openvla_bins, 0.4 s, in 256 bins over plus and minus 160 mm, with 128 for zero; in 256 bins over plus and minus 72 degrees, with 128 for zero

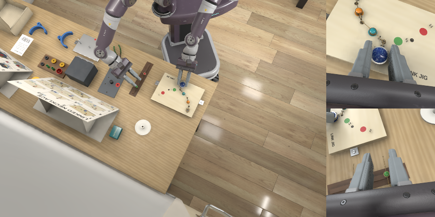R -135 -135 1331, 66 59 47, -57 79 -22, 29. L 100 -130 1372, -17 89 41, -96 -25 14, 30. Base. Camera 2109, -5 -30 -95

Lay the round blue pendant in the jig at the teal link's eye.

128 128 128 128 128 128 77 129 130 130 128 128 128 0 128 128 128
